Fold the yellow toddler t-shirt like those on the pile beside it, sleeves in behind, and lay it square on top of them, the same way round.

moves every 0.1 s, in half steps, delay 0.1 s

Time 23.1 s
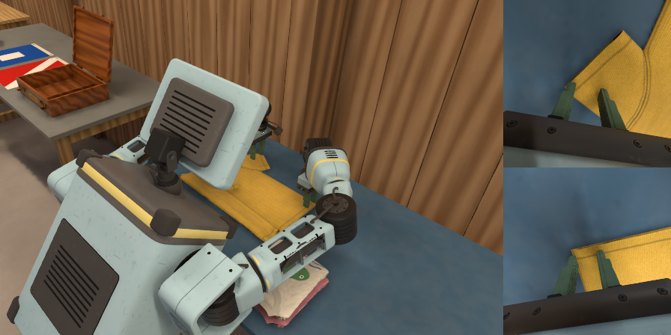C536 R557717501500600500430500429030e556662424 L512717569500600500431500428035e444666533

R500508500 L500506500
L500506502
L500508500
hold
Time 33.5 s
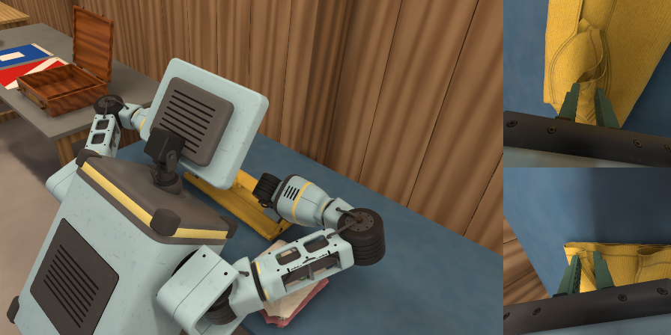C536 R540713484542580543444560443020e565654401 L473712528534587535439549437024e387661547

R492500492495500503500 L493500488497500503500
R490500489492500506500 L491500487495500503500
R488500489492500508500 L489502485495500505500
R489500487492500508500e499492496 L487502485494500507500
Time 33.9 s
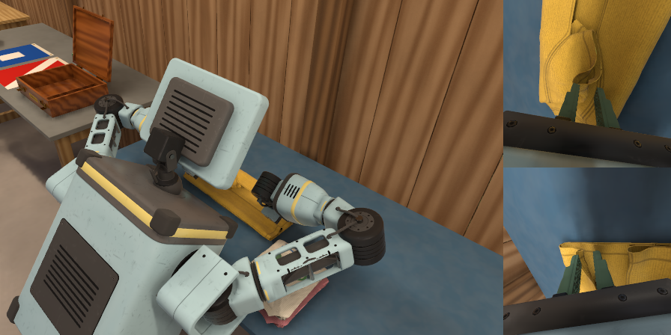C536 R538713482539583540442556441020e565654401 L472712526532589533438546436024e387660547

R489502487492500508500e496490499 L488500483494500507500
R489502487489500510500 L488500481492500506500
R489500487489500510500 L488500481492500506500e500488498
R489498487489500510500 L488500481492500508500
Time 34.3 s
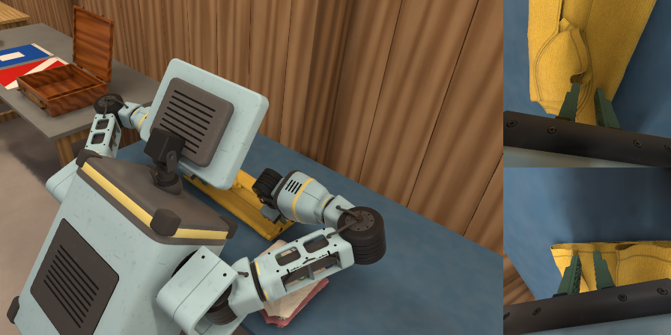C536 R535713479533588534439548437020e564652401 L469712522528592529436540434024e387660547

R487494487487500511500 L486496480492500508500
R487490487487500513500 L484492480489500510500
R486480488484500515500 L484484480489500510500
R488470489482500516500 L484478480489500510500
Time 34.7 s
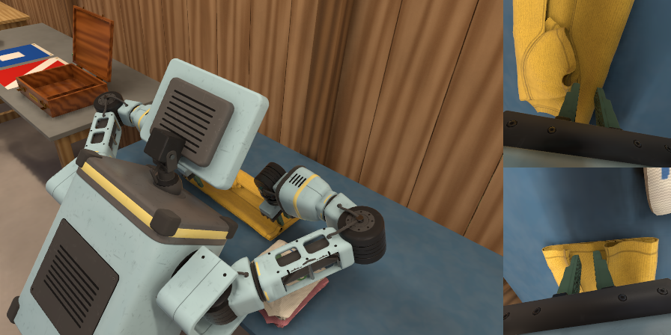C536 R533712477525593526435536433020e564652400 L466711518522595522434531432024e388658546

R492466492484500517500 L489474485489500510500
R497468495486500515500 L494472490489498510500
R500468498487502513500 L496470491489496510500
R502468500487506513500 L498468493492496508500
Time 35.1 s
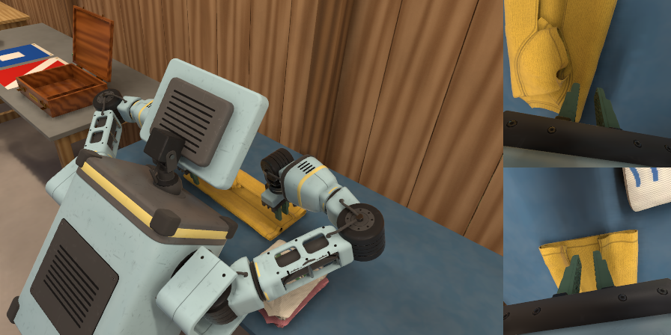C536 R531705475513598514431520430020e563650401 L463705514514598515432521429024e389655545

R501466502487508513500 L499466496492494506500
R503466503489508512500 L501466496492492506500
R505466505489508510500 L501466496493492504500
R505470505492506508500 L501468496495492503500e501480494
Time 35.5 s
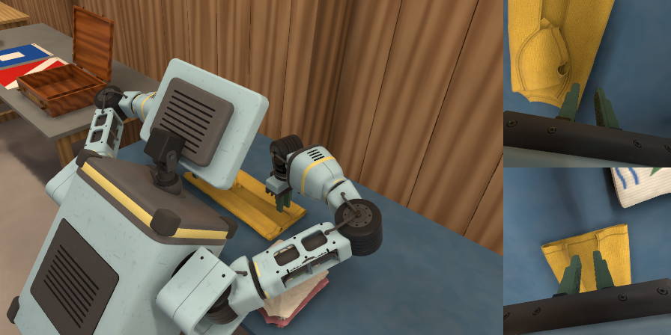C536 R531698475504600504427506432020e562648403 L463698513508599509435512425024e391652545

R501482502495504505500 L500482498
L500494498498498501500
L500500500
hold
